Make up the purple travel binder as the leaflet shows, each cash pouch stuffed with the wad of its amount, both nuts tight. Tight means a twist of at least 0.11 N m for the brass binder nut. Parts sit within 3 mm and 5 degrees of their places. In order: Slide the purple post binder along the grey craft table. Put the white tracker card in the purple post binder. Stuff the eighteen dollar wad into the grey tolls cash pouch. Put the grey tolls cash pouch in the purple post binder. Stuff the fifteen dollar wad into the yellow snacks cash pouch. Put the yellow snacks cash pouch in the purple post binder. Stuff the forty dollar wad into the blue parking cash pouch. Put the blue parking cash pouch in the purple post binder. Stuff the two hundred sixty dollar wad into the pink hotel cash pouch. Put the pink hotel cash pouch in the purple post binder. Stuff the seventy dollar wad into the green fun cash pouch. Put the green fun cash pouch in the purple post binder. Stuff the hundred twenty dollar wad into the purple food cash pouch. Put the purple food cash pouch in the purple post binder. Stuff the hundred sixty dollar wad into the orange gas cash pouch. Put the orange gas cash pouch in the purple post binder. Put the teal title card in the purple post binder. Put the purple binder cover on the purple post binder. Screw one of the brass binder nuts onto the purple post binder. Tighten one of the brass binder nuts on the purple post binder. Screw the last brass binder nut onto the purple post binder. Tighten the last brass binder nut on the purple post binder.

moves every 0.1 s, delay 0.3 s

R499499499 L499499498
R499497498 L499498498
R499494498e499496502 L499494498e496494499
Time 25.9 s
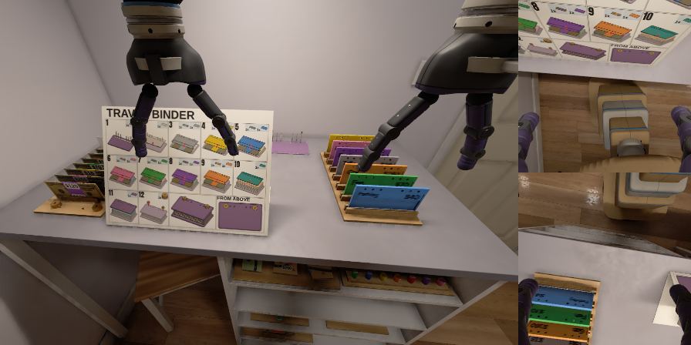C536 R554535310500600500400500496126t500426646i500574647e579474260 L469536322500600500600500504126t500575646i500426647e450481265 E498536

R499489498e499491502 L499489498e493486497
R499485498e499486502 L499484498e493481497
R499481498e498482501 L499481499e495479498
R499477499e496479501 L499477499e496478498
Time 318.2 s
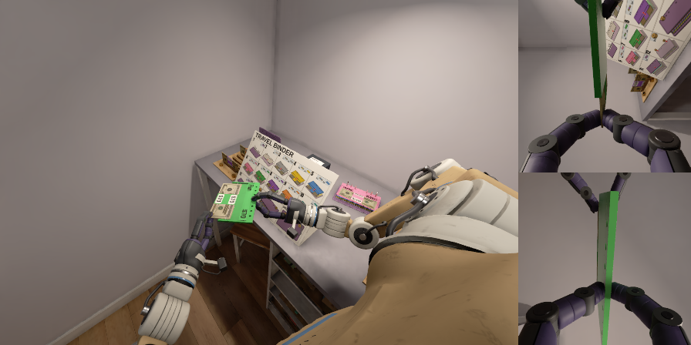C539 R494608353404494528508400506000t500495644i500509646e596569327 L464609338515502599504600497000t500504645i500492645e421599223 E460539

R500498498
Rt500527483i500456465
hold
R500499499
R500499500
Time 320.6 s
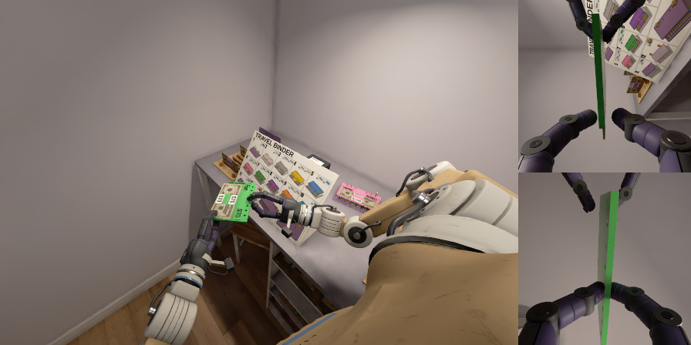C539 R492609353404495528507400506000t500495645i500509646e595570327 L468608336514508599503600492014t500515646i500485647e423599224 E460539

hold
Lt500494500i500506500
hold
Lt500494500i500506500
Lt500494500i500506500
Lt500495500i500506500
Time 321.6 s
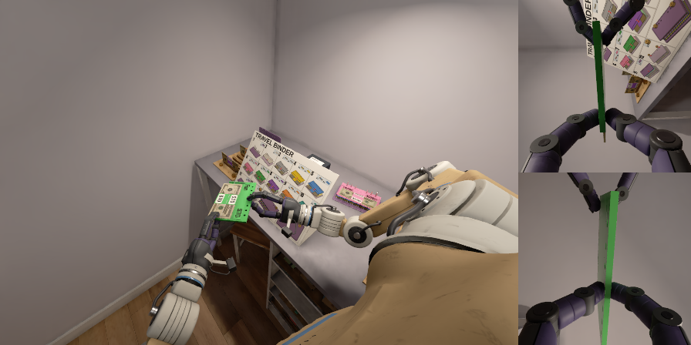C539 R492609353404495528507400506000t500495645i500509646e595570327 L469608336513508599503600491000t500507647i500491648e423599224 E460539

Li500542466
Rt500514493i500474486
Rt500501500i500499500
Rt500498500i500502500
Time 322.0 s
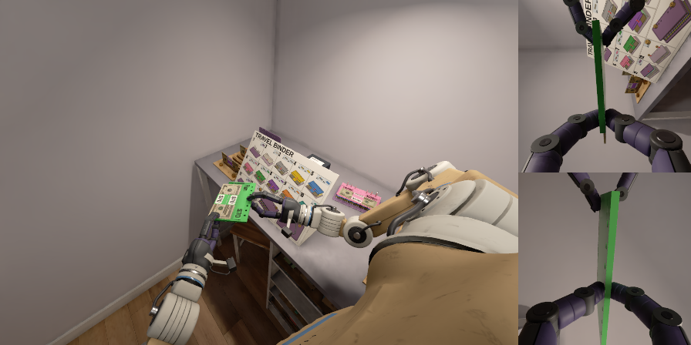C539 R492609353404495528507400506000t500494645i500509646e595570327 L469608336513508599503600492000t500506645i500493646e423599224 E460539

Rt500496500i500504500
Rt500489499i500509499
Rt500487500i500510500
Rt500488500i500506500 L500498498
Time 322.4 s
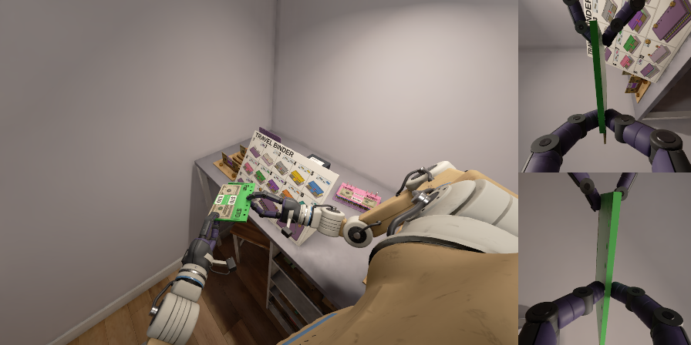C539 R492609353404495528507400506003t500492645i500512647e595570327 L469608336513508599503600492000t500506645i500493646e423599224 E460539

Rt500496501
R501498498
R504498497
R508499495t500501500 L500498499501500503500
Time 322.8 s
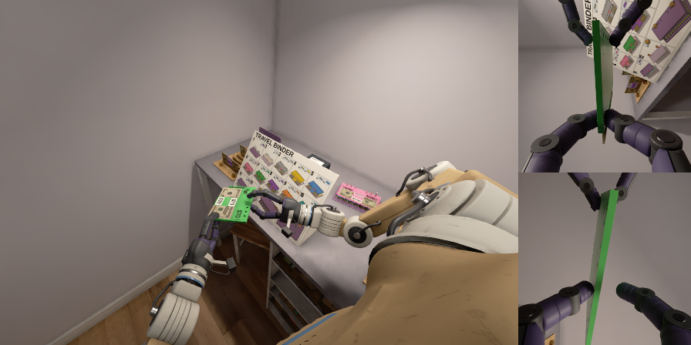C539 R492608353404495528507400506025t500478645i500520646e595570327 L469608336513508599503600491000t500505645i500493646e423599224 E460539

R513499494 L500498499502501508500
R513499494500499498500 L500498498503502518500
R507498495499497494500 L499499498504502530500
R500496496498496491500 L500499498506503540500
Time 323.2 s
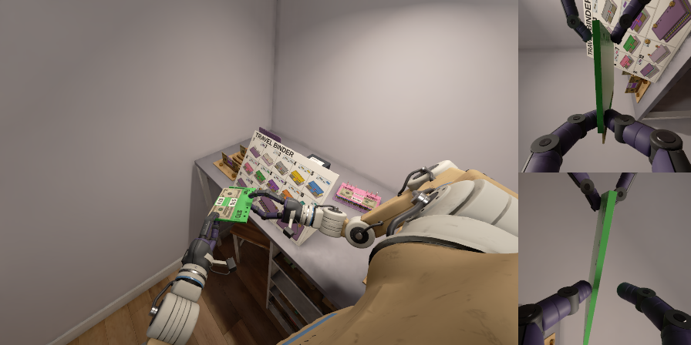C539 R495609352404495528507400506024t500479646i500520646e596568326 L469608336513508599500600492000t500505645i500493646e423599224 E460539

R496495498497495489500 L500498499507504546500
R494495497497494488500 L500498499507504548500e490482518
R493494497497493488500 L500498498507504549500
R492493496497493488500 L500498498507504551500
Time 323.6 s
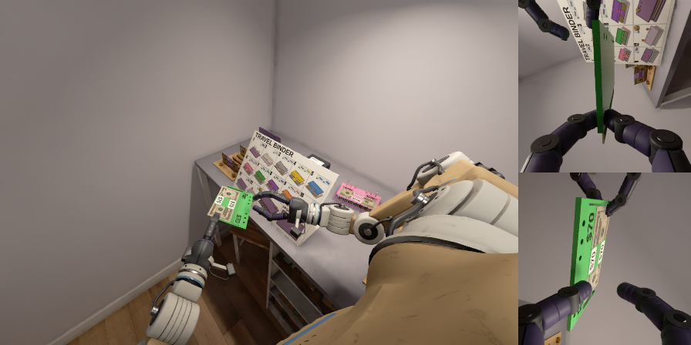C539 R497608351403504524498400509024t500479646i500520646e599560328 L469608336514508599454589499000t500505645i500493646e419594228 E460539

R490493495497494487500 L500498498507504550500
R487492494497494487500 L500498498507503550500e498479517
R484490493497494488500 L500498498507503550500
R483490493497494488500 L500498499507504550500t500472481i500543465
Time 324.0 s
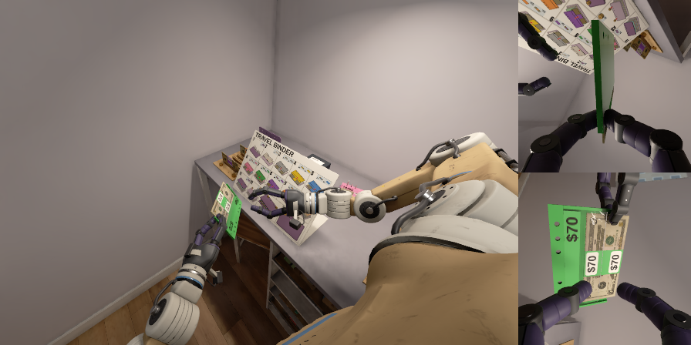C539 R494607350403522515480403512024t500479646i500520646e601551329 L469608336514508599407536510000t500505645i500493646e416587235 E460539

R483490493497494488500 L499499499507504550500e500487511
R484491493498494489500 L500498498507504548500e501494505
R487493494498495491500 L500498498506503544500e501500501
R491494495498497494500 L500498498505503536500
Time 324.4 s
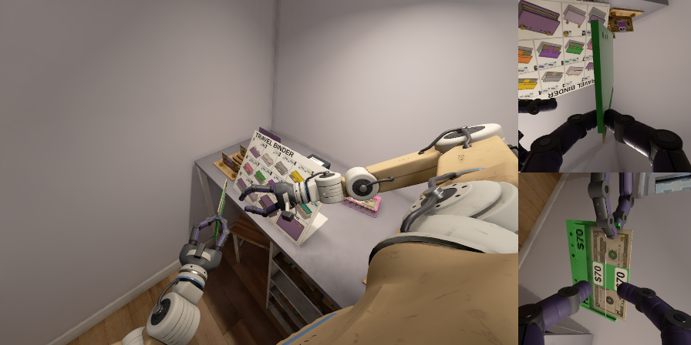C539 R487604348408538506463408514024t500479646i500520646e599549331 L469608336514508599408464516000t500505645i500493646e415579241 E460539

R495496496499498496500 L500499498504502525500e501498502
R497496497 L500498498503501514500
L501499498501500506500
R499498498500500499500
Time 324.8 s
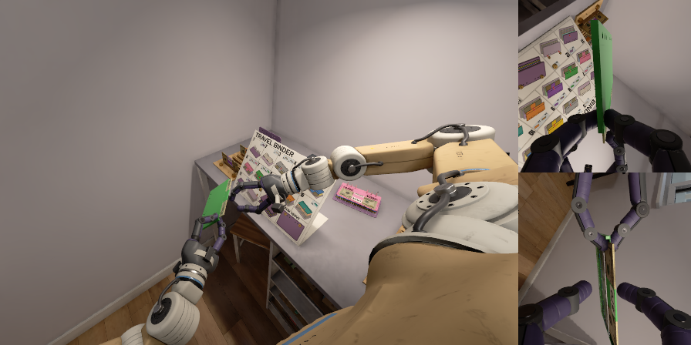C539 R482602346412548500452413514024t500479646i500520646e596550333 L469607336514508599443419514000t500505645i500493646e415578241 E460539

L500498498
hold
R500499498
hold
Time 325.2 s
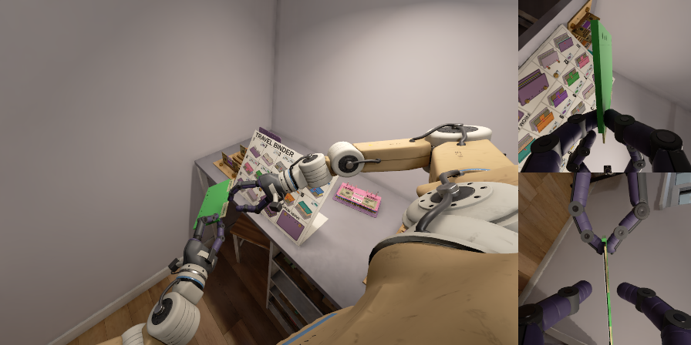C539 R482602346413550499451414514024t500479646i500520646e595551334 L469608336513508599451414513000t500505645i500493646e416578242 E460539

R499499498501499500500t500505500i500496500
R496500498502498500500
R492501498503497500500t500505500i500496500
R488503499505496500500t500505500i500496500
R485505498506495500500t500505500i500496500
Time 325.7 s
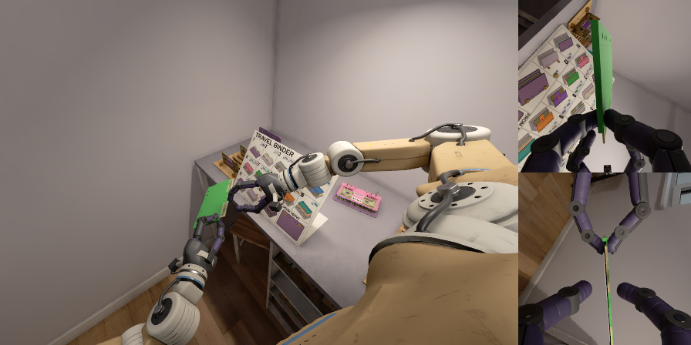C539 R481602346413550499450414513020t500482646i500518646e594551334 L469608336513508599451414513000t500505645i500493646e415578242 E460539

R484507497t500505500i500496500
R485507498502499500500t500505500i500496500
R488505498t500505500i500496500
R492503498t500505500i500496500
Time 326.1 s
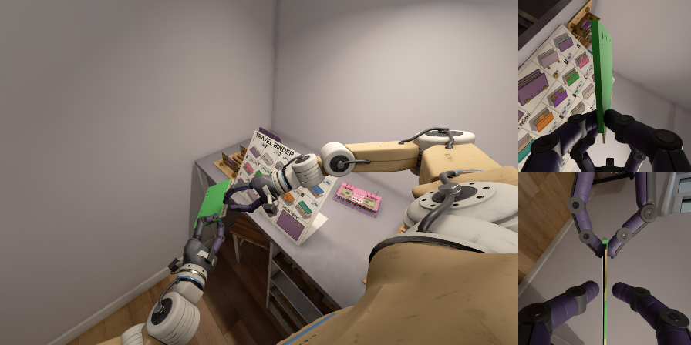C539 R476604346413550497450414504009t500488646i500514646e589556337 L469608336513508599451414513000t500505645i500493646e415578242 E460539

Ri500496500
R499499498500500500500t500501499i500499499
Rt500512493i500482490
Rt500524485i500466478
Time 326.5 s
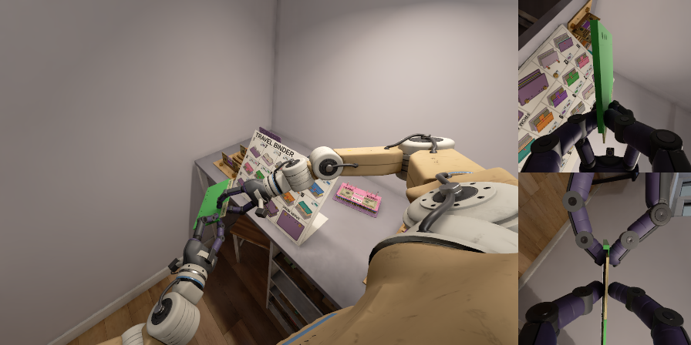C539 R472607345413550497450413503001t500493646i500510647e586559338 L469608336513508599451414513000t500505645i500493646e416578241 E460539

Rt500531479i500458468
Rt500529480i500459469
Lt500485492i500526485
Lt500499500i500501500
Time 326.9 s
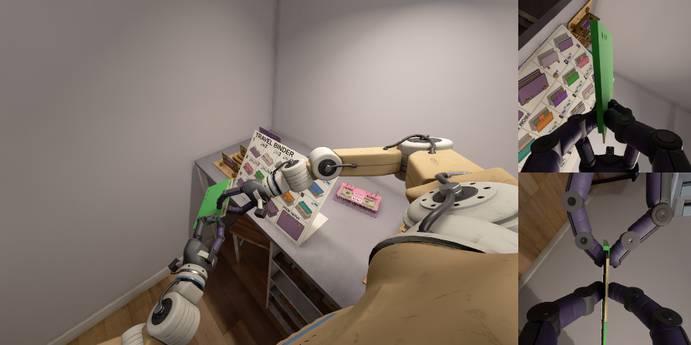C539 R472607345413550497450413503000t500495645i500508645e586559338 L469608336513508599451414513000t500505645i500493646e416578242 E460539

Lt500502500i500498500
Lt500504500i500496500
Lt500510499i500490499
Lt500514500i500488499
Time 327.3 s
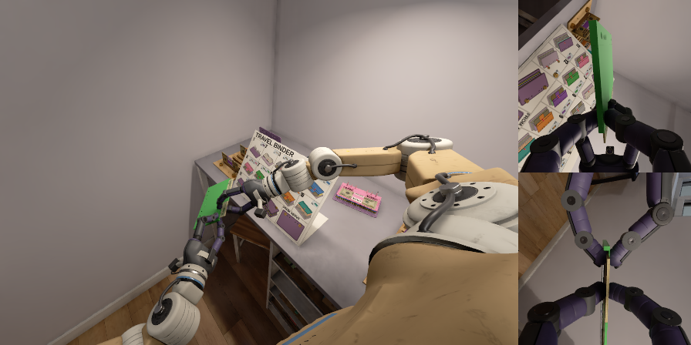C539 R472607345413550497450413503000t500495645i500508645e586559338 L469608336513508599451414513000t500507646i500491647e416578242 E460539

Lt500510501i500491500
Lt500504501i500496501
R501498502 L500498496
R503497507501500499500 L499498493
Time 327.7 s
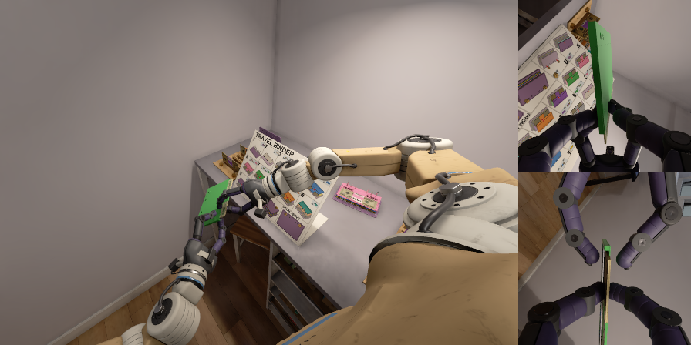C539 R472607345413550496450413503000t500495645i500508645e586559338 L469608336513508599451414513023t500520645i500481646e416578242 E460539

R510491511504499498500 L498498489e495505494
R520481513509499495500 L497498484e493509489
R532471516515498492500 L498497482e492509488
R542463519520498489500 L499497484
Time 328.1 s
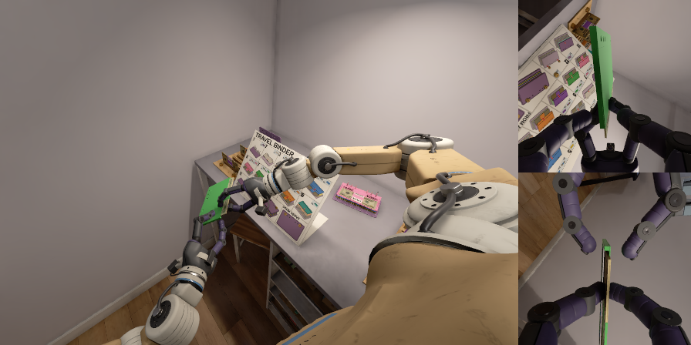C539 R474606348414551497449414501000t500495645i500508645e587557338 L469607334513508599451414513024t500520646i500480647e415579240 E460539

R548460521522498487500 L499498490
R550460522522499486500
R552461524523500485500
R553465523523500484500
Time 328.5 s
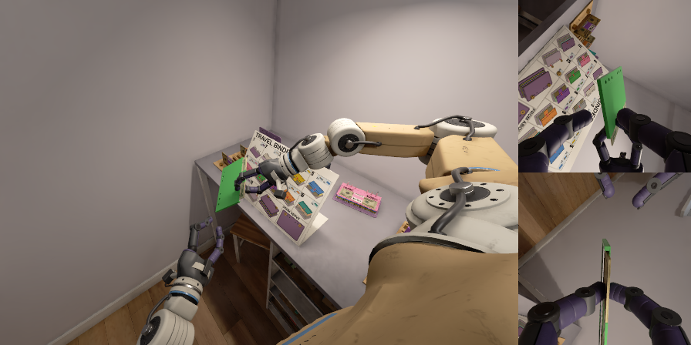C539 R490593357422562510438425479000t500495645i500508645e597544333 L468607329513508599451414513024t500520646i500480647e412581237 E460539

R555467524523501484500
R556470524523502483500
R556475523522504482500 L500498497500500497500
R558479524521505482500e514491478 L499499497499500492500
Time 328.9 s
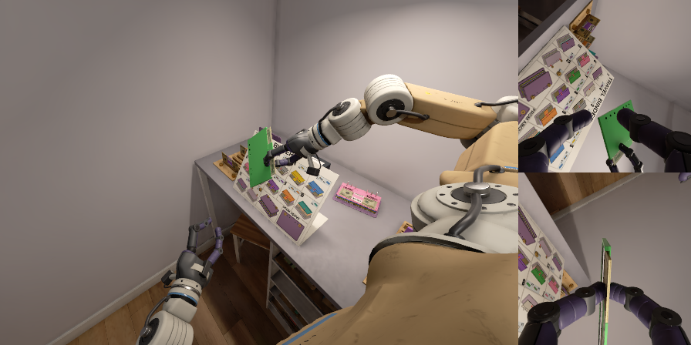C539 R512579368436570532424450458000t500495645i500508645e607534323 L468607329513508599451414513024t500520646i500480647e412581237 E460539

R561485525521507481500 L498499495498500482500
R560493523520508480500 L497499493498499470500
R561503522519510478500 L495499491497498460500
R559512520516511478500 L495499490496498455500
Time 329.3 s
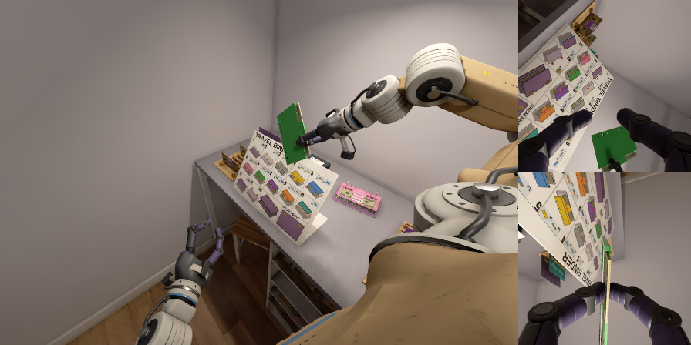C539 R537571380457570557413484453000t500495645i500508645e613529313 L467607328514507599440421515024t500520646i500480647e411583235 E460539

R559523519513512476500 L495499490496499451500e498516482
R554532516510512476500 L495499490496499450500e500515482
R550540513507512476500 L495499490496499450500e502515481
R547546509505511476500 L494500489495499450500e502515480
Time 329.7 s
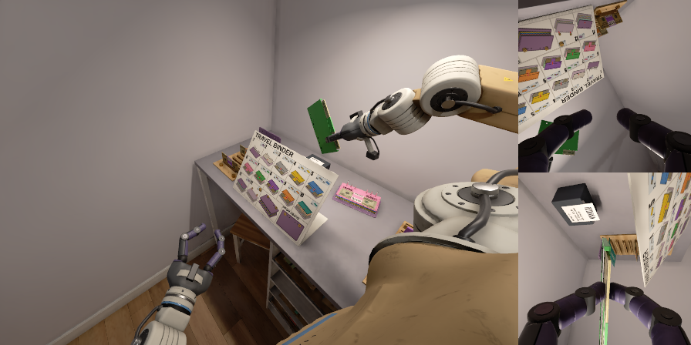C539 R562576390488563577408522467000t500495645i500508645e616526306 L465607325515504599405473515024t500520646i500480647e410590228 E460539

R542551505502510475500 L494500489494499451500e502514481
R539555503500509474500 L495499490493499450500e502512482
R535557501499508473500 L495499490493500451500e502510483
R535561498498507472500 L495499490493500450500e501510482
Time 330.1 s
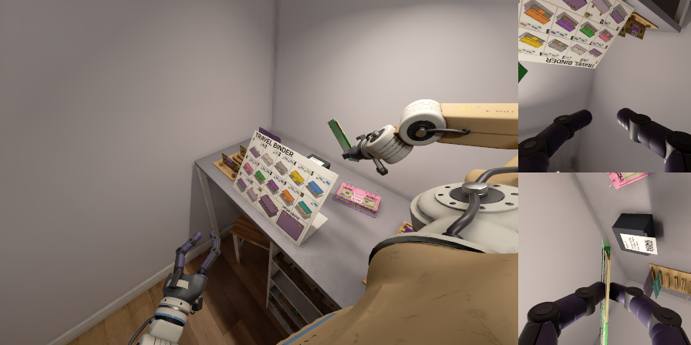C539 R583595395520556580418554483000t500495645i500508645e613529312 L463608321515500599411544513024t500520646i500480647e410596219 E460539

R533562495497505471500 L495499490493500452500e502509483
R534562492497504469500 L496499490494500455500e502508485
R532556490497502470500 L496499492496500465500e502505488
R530550490497500471500 L497499494497500476500
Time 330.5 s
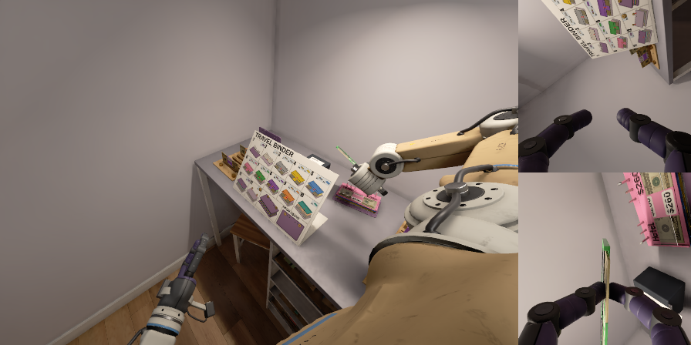C539 R598619396548545576444582487000t500495645i500508645e605541326 L461608318514501599462592505024t500520646i500480647e410600211 E460539

R523536491498499476500 L499499496498500487500
R514523493500499484500 L500499498500500495500
R508512494500499491500
L500498498
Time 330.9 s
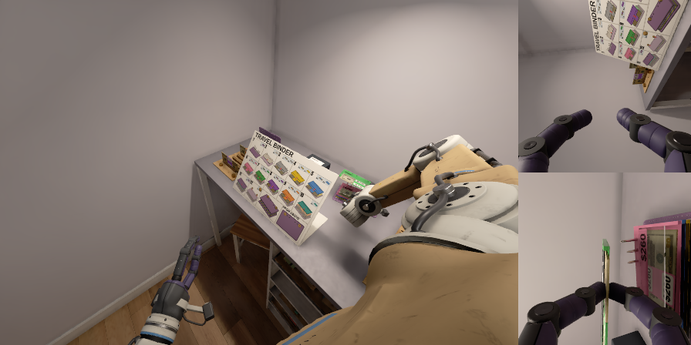C539 R611639393563525574480597484000t500495645i500508645e593561332 L460608315514500599499600500024t500520646i500480647e411602207 E460539

hold
hold
hold
R500502500500500501500
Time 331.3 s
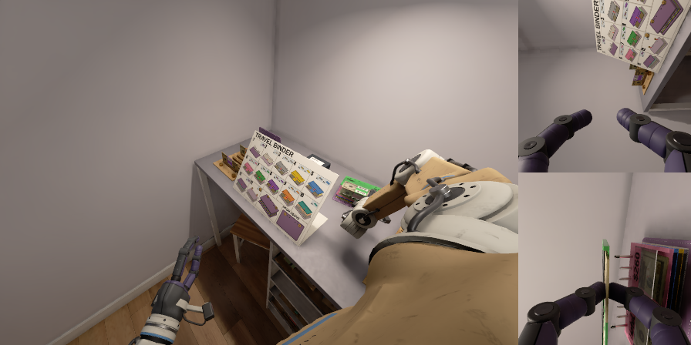C539 R613643392564520574488598484000t500495645i500508645e590566333 L460608315514500599500600500024t500520646i500480647e411602207 E460539

R499505500500499502500
R499506499500498502500
R500504499
R500504499
R500504498
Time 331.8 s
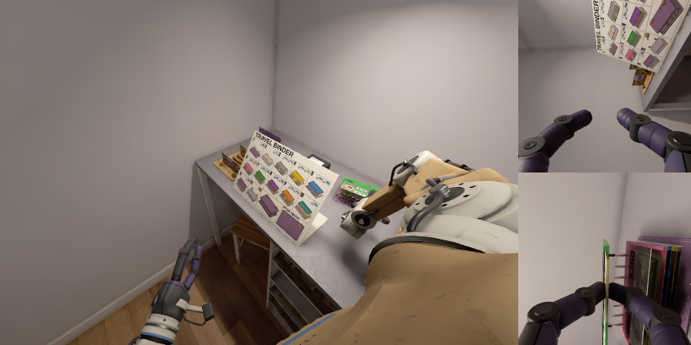C539 R613645392562522575486598483000t500495645i500508645e589567333 L460608316514500599500600500024t500520646i500480647e411602207 E460539

R500504498499500501500
R500506498498500502500
R500507499496500503500
R500508499494500504500
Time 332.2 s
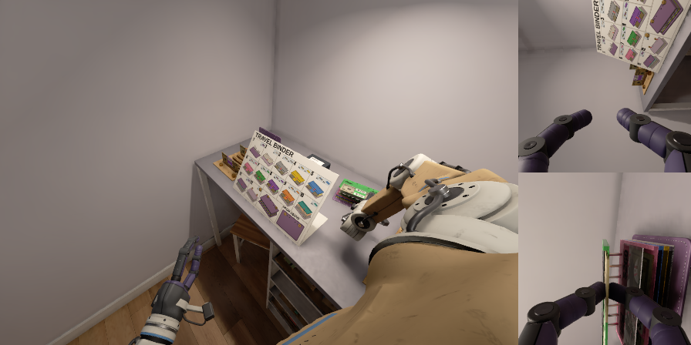C539 R613648393562522575486597483000t500495645i500508645e588569332 L460608316514500599500600500024t500520646i500480647e411602207 E460539

R500505499491500507500
R501502499488500509500
R500501499486500511500
R500501499485500511500
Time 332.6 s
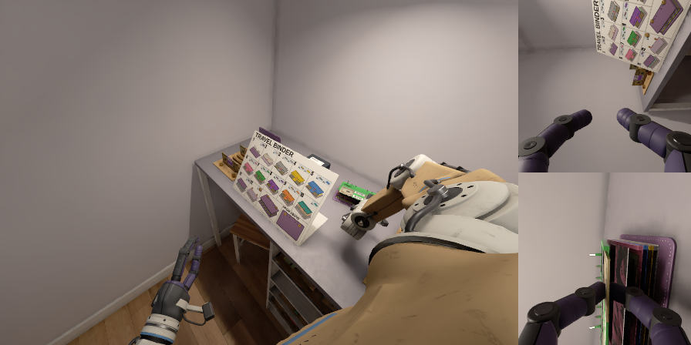C539 R613652393560532573480595475000t500496644i500508645e589568332 L460608316514500599500600500024t500520646i500480647e411602207 E460539

R500501500486500510500
R501501500488500509500t500526483i500458467
R501500499490500507500
R500499499494500505500i500456466
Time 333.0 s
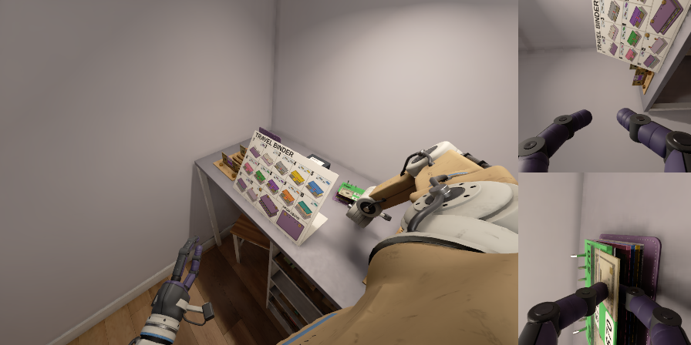C539 R613653393554554564467584457000t500497643i500509646e595559332 L460608316514500599500600500024t500520646i500480647e411602207 E460539

R499498499497500503500
hold
R500499498t500524484i500456464
hold
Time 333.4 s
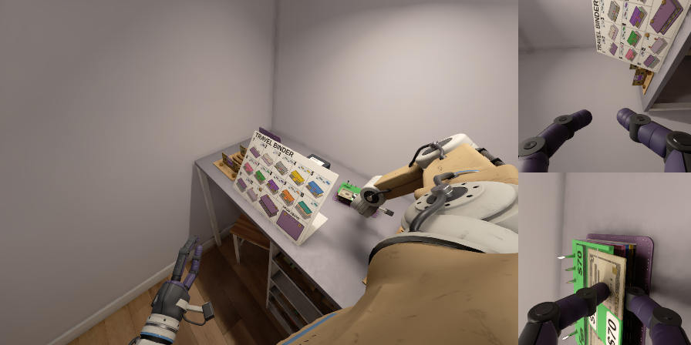C539 R613654393550564559461577450000t500497643i500510647e596556331 L460608316514500599500600500024t500520646i500480647e411602207 E460539

Rt500519489i500464475
R501497499t500507497i500486494
R501496500t500499500i500501500
R501495501t500497500i500503500
R502495501t500495500i500504499
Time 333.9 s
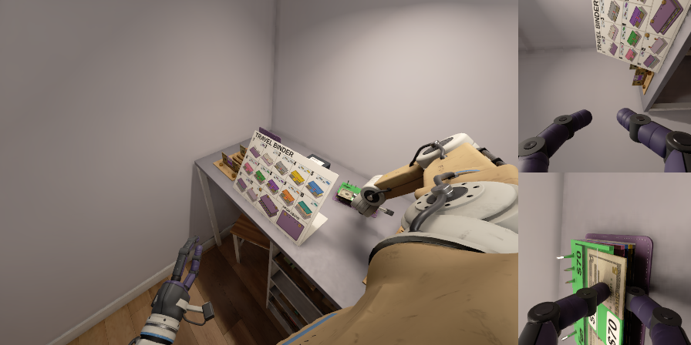C539 R613654393550564559461577449000t500497643i500510647e597556331 L460608316514500599500600500024t500520646i500480647e411602207 E460539

R502495501t500487502i500507499
R501495500t500487502i500506499
R497496495t500491502i500503500
R493496490
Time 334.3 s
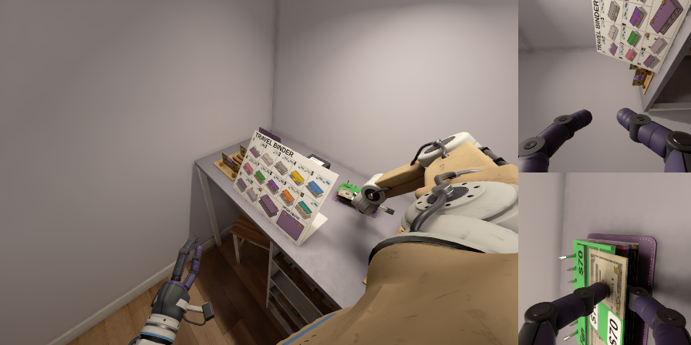C539 R614653394549564558461576449005t500493644i500515647e597555331 L460608316514500599500600500024t500520646i500480647e411602207 E460539

R489497486500500500500i500499500
R487497485498500501500
R485496492495499504500
R484495503492497507500
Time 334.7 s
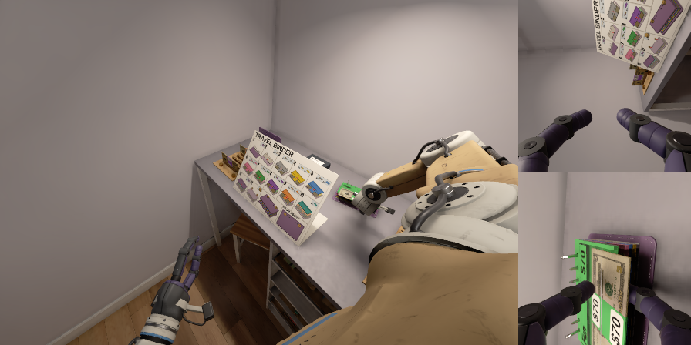C539 R612652392549564558461576449021t500482646i500520647e598554331 L460608315514500599500600500024t500520646i500480647e411602207 E460539

R483496508490496509500
R485496508490497509500
R488495506492498508500
R492496503495498505500i500499500
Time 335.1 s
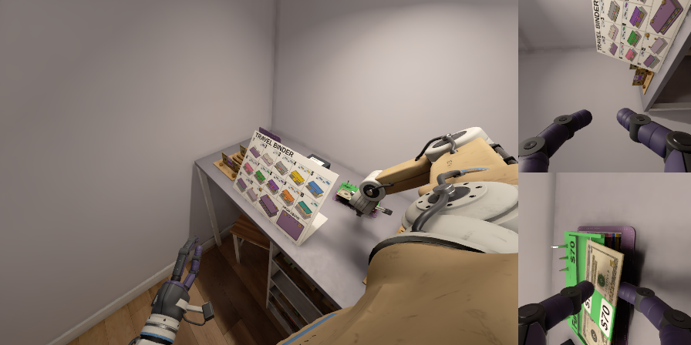C539 R605652390543572554457569442021t500482646i500519647e599551331 L460608316514500599500600500024t500520646i500480647e411602207 E460539

R495497501
R499498499499500501500
hold
R500498499500500500500
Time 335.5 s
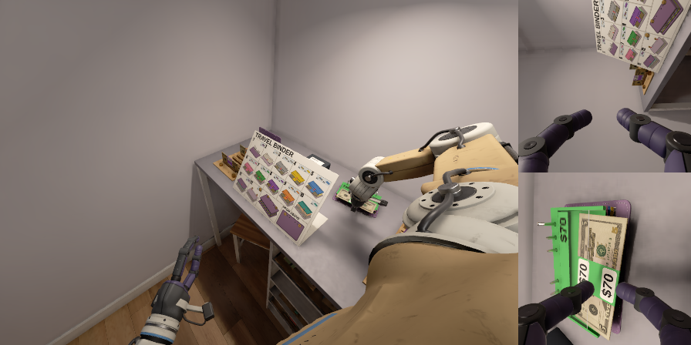C539 R601651393534581548453559434020t500482646i500518647e599550331 L460608316514500599500600500024t500520646i500480647e411602207 E460539

Rt500505500i500495500
R498500498500500500500
R497502497499500501500t500505500i500495500
R496504496498500501500t500505500i500495500
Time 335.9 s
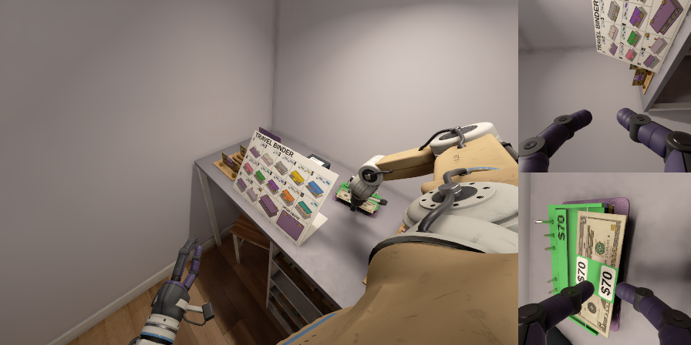C539 R601651393534582547453558433019t500482646i500518647e599550331 L460608315514500599500600500024t500520646i500480647e411602207 E460539

R495505496498501502500t500505500i500495500
R495505496t500505500i500495500
R497503497499501501500t500505500i500494500
R501500500t500504500i500494500
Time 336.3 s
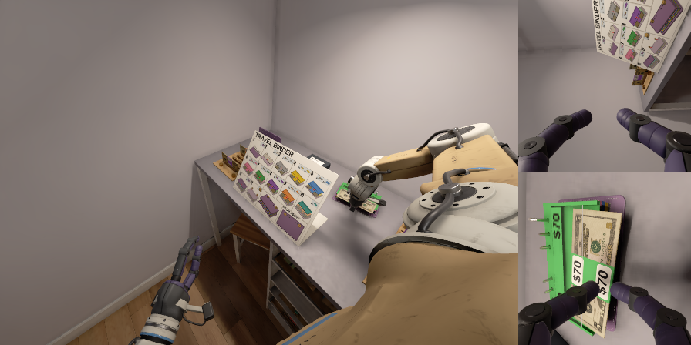C539 R599653392533583545452556432006t500489646i500512647e598551331 L460608316514500599500600500024t500520646i500480647e411602207 E460539

R504499504t500508497i500488495
R506498507t500519489i500472483
R507498508t500529480i500459468
R507497508t500531478i500457464
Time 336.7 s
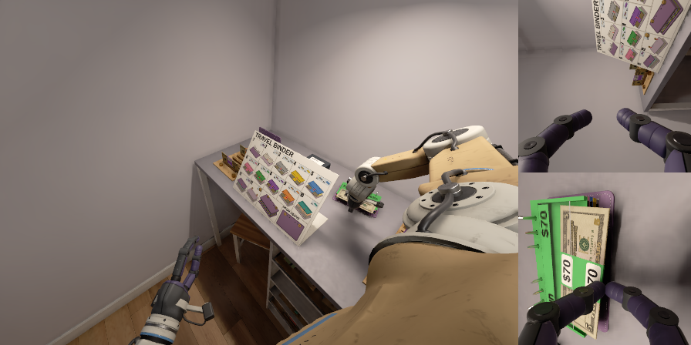C539 R599655392532584544451555432000t500493646i500507648e597552332 L460608315514500599500600500024t500520646i500480647e411602207 E460539

R505498506
R503498503
hold
hold
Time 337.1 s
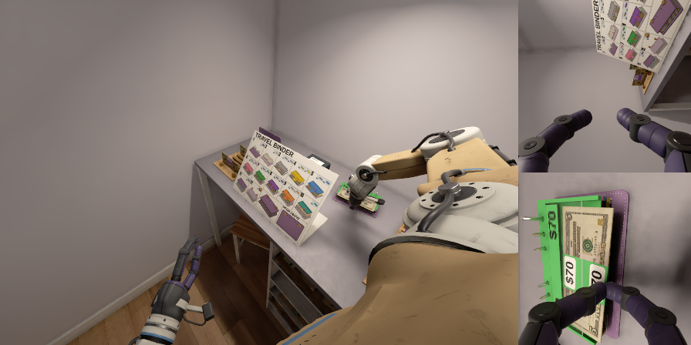C539 R602655396532584544451554432000t500496645i500505646e596553332 L460608315514500599500600500024t500520646i500480647e411602207 E460539

hold
R499497498
R499496499
R501496501
R503497503
